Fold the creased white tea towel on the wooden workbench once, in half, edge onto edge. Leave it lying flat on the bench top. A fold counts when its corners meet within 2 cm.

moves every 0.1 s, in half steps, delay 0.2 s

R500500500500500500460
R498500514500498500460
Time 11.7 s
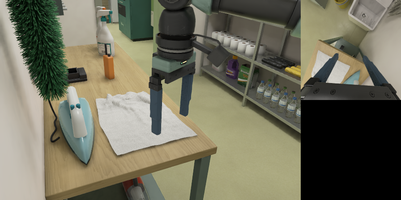C529 R509570352500600500431500427080e579517327

R494500538499496502460
R491502564501494502460
R487504586503490503471
R486506598503488505500e463494531
R485508602501488504500e461494535
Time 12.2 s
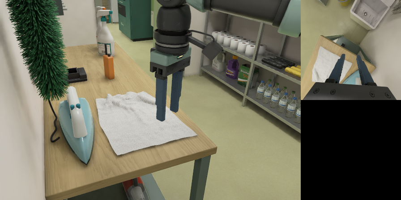C529 R507570363499600501434500425030e576517329

R484510604503486505500e458496540
R485512602503484505500
R486512600502484507500
R485514602504484507500
R485518602504482507500e461502554
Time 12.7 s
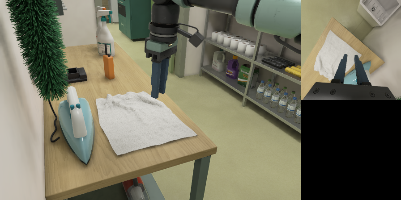C529 R503572391494600502445498416023e565517340

R484522599504482507500e462500558
R486522600504482507500e462504562
R486524598502482507500e465508567
R486528598502482507500e469510570
R484530597504482507500e472512571
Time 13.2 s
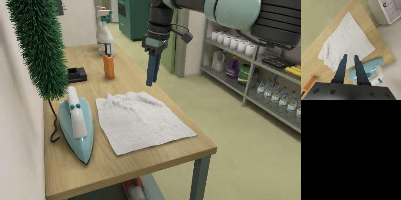C529 R499578419487599503460497408023e553517355

R486532598504482507500
R486534598504484507500
R485538595502484507500
R486542591503484505500
R486546591505486505500
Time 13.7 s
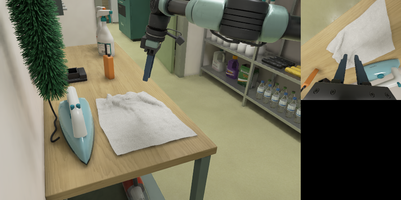C529 R494587447480598503477498403023e545522377

R487550588502486507500e505526590
R488554584502488507500
R489558580503490505500
R491556566503492503500
R491546549501496502500
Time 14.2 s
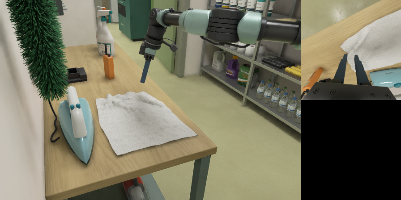C529 R491600469476597502489499401023e545531404

R494530529
hold
hold
hold
R498500499
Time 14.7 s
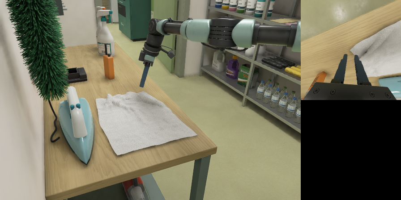C529 R489610481474597502493500400023e550539420

R500504500
R501518498500502500500
R499532496
R499538496500504500500
R501536498
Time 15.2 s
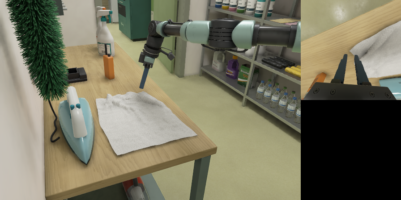C529 R489613480474597502492500400023e550539419

R499528498
R500518500
R500510500
hold
hold
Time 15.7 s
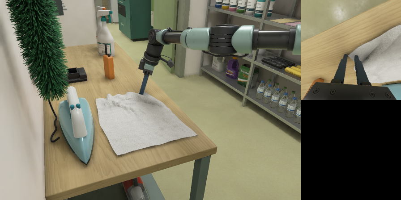C529 R489619480474597502491500400023e551544420

R501508496500500500497
R500504492500500500508
R499504489501500498497
R499504487
hold
R499504496500500500496
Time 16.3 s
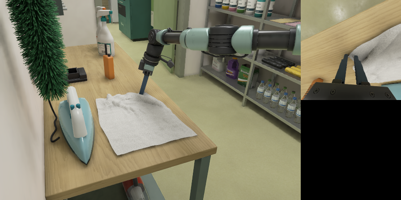C529 R489619478474597502491500400019e550544417

hold
R500504500500500500497
hold
R502504501500500500497
hold
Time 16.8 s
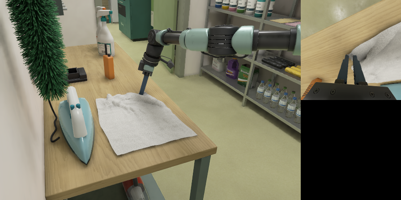C529 R489619477474597503491500400013e549543416

R501504502500500500497
hold
R501504502501500498497
hold
hold
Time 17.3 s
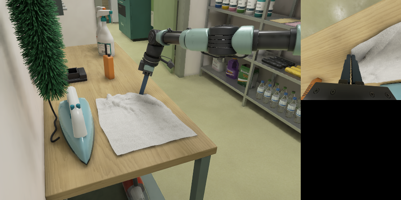C529 R489619477474596502491500400003e549543416

R511494507
R521486514e497482497
R534482521500500500508
R543482526
R539488523
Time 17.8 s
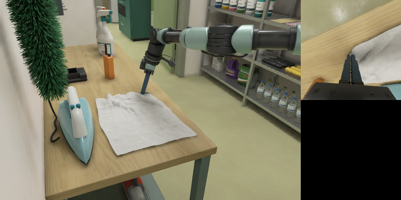C529 R491618479474597503491500400002e549542416

R530494519
R516498510
R505500503
hold
hold
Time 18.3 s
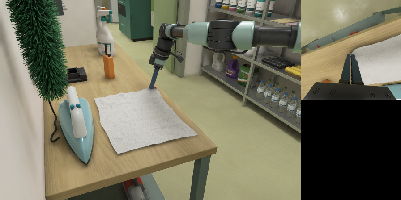C529 R500615484474597502491500400003e549539416

R496488493
R490474483
R482466468500496500500
R475462454501490498500e487474463
R467460437501482496500e487474455
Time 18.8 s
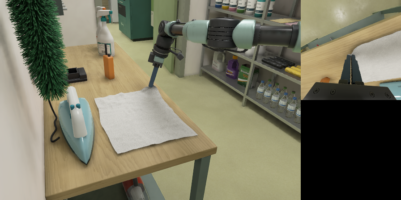C529 R498611482474597503491500400003e548538414

R465464422502474494500e489476447
R469468415504470493500
R474472412504468493500
R481476410504466493500
R490484406502464492500
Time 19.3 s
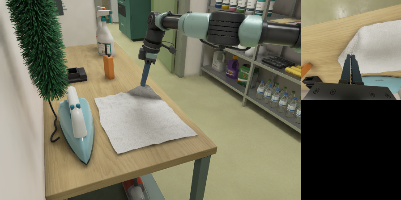C529 R490601462479598500513503401003e544532400

R505488406502462492500e502484424
R517492407504460493500e505482419
R530498411504460493500e513488412
R544504414505460491500e517494415
R556508424505462491500e522494417
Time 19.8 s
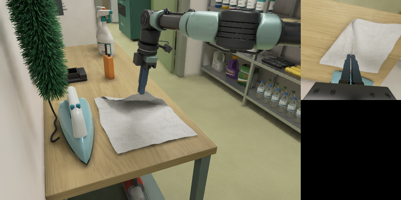C529 R491597436486599497548505412003e544528379

R566514433505462491500
R574518441503462490500
R578522449503464490500
R580526455502468492500e533502439
R581530460504470493500e537498441
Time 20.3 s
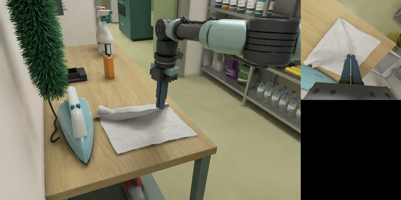C529 R509601416494600498576503436003e551527356

R580536466503472495500e534506449
R574542472502476494500
R559546481501486496500
R539546488501494498500
R520538495
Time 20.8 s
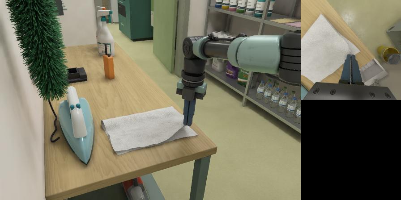C529 R530611407499600500590500457003e561529341

R506528500
R500514500
R498504499
R500500500
hold
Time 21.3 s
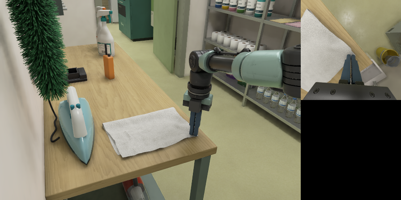C529 R534618406500600500591500459003e562534339

R500500500500500500516
R500498500
hold
R500498500
hold
hold
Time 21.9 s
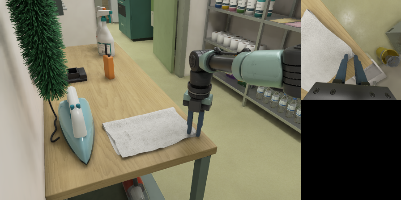C529 R534618406500600500591500459019e562534339

R493478496500494500508
R482458491500486500500
R460450481500476500500e505472495
R437452473500468500500e502476499
R421462464500462500500e497486505
R413476460500458500500e491492512
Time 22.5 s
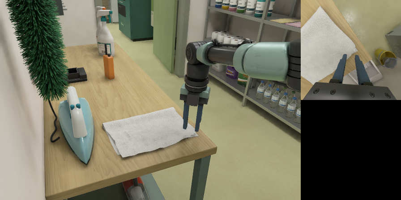C529 R529611404500600500595500469027e563530338

R410486459500454500500e485498519
R410492459500454500500e482504522
R410500459499456502500e478508527
R410506457499456502500
R412514458499460502500
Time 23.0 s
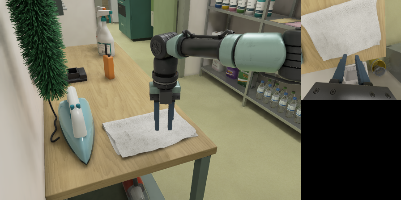C529 R506604393501600500600499509027e560529342

R415520461499468502500
R434524470498478501500
R454524479498488501500
R476516489499496502500
hold
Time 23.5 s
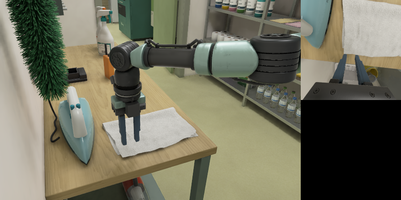C529 R483608382501600500591499542027e552535354

hold
hold
R500506500499532502497
R500512500499564502500e501500498
R500512500501574502500
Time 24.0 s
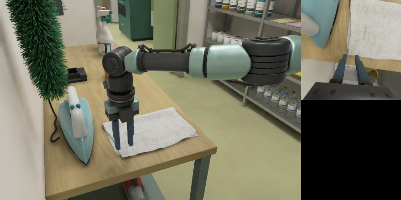C529 R480610381500600500590500544027e551536356

R500510500501574502500
R500508500501576502500
R500508500501576502500
R500508500501574502500e503502495
R500508500501574502500e501498498
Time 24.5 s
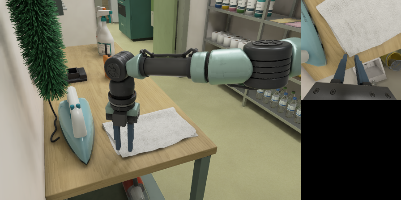C529 R480613381498600502597502478024e552538355

R498508499501576504500
R500512500501572502500
R502518501499558502500
R500522500499542502500
R500522500500522500500
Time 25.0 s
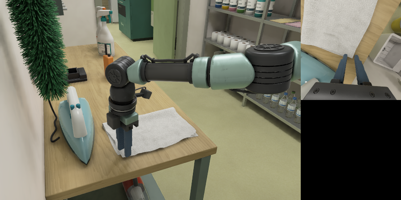C529 R480615380497600504564505423024e552540354

R500516500
R500510500
hold
R500504500500500500500
hold
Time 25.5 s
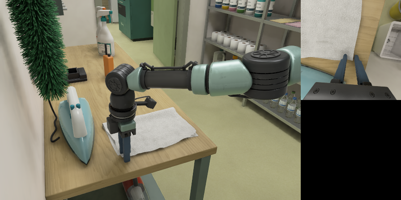C529 R480619380498600505542505409024e552543355

R499504502500500500497
R498504506
R495504509500498500497
R495504511502498501500
R497504510504500501497
R498504506
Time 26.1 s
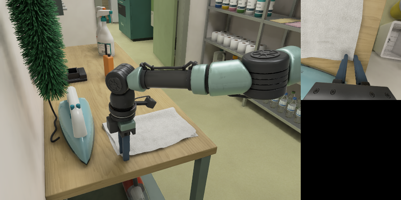C529 R479619381497600505542506409018e552543355

R499504504500500500497
hold
R500504500501498498497
hold
R502504499500500500497
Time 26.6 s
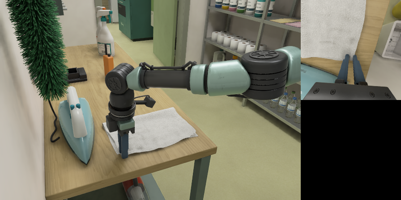C529 R479619383496600507541508409012e552543356

hold
hold
R501496498497498497500
R500488500493498496500
R498488506493500496500
